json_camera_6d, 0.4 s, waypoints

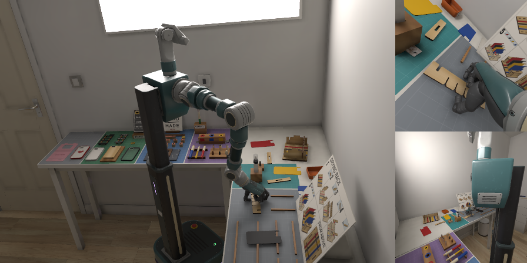R 286 342 1707, 9 89 45, 99 -5 -11, 30, tips 16 15 107, 16 78 107, 6 43 74, -10 41 66, -22 39 59. Base. Camera 1115, -11 -88 -46
{"arm": {"position": [0.286, 0.342, 1.707], "rotation": [0.080, -0.461, 0.884, 0.992, -0.047, -0.114], "gripper": 0.030, "thumb": [0.016, 0.015, 0.107], "index": [0.016, 0.078, 0.107], "middle": [0.006, 0.043, 0.074], "ring": [-0.010, 0.041, 0.066], "little": [-0.022, 0.039, 0.059]}, "base": [0.000, 0.000, 0.000]}

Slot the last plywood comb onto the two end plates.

{"arm": {"position": [0.286, 0.345, 1.708], "rotation": [0.080, -0.461, 0.884, 0.992, -0.047, -0.114], "gripper": 0.027, "thumb": [0.017, 0.019, 0.107], "index": [0.016, 0.075, 0.108], "middle": [0.006, 0.043, 0.073], "ring": [-0.010, 0.041, 0.066], "little": [-0.021, 0.039, 0.060]}, "base": [0.000, 0.000, 0.000]}
